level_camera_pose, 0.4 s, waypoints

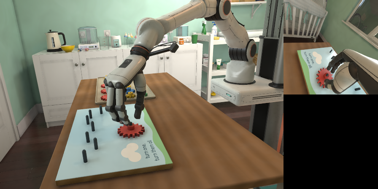R -50 278 626, 2 100 -7, -72 -3 -70, 34, tips 21 37 176, 34 92 178, 9 92 178, -14 57 92, -30 56 82. Base. Camera 348, -2 31 95, 100 5 0
R488569406502600493428497430034t500500500i500500500m500500500r500500500l500500500 B500500500

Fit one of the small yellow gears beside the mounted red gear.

R482564426503600494423498436031t500503500r500500502l500500502
